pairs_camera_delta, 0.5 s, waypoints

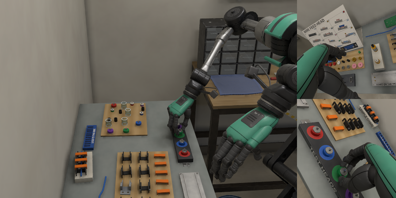R 123 121 1455, 0 88 47, -83 26 -50, 16, tips 15 31 124, 24 64 125, 6 61 125, -10 42 56, -22 42 51. L 197 142 815, 0 88 47, 90 -21 39, 96, tips 15 12 123, 21 -106 124, 4 -106 125, -13 -107 122, -28 -104 102. Base. Camera 827, 0 -89 -47

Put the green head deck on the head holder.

R: position x=+0 y=+6 z=+3 grip=-15 thumb thumb_x=+3 thumb_y=+17 thumb_z=-5 index index_x=-2 index_y=-11 index_z=-4 middle middle_x=+0 middle_y=-6 middle_z=-2 ring ring_x=+0 ring_y=+1 ring_z=+0 little little_x=+1 little_y=-1 little_z=+1 | L: position x=+0 y=+0 z=+0 | base forward=+0 left=+0 turn_left=+0.0
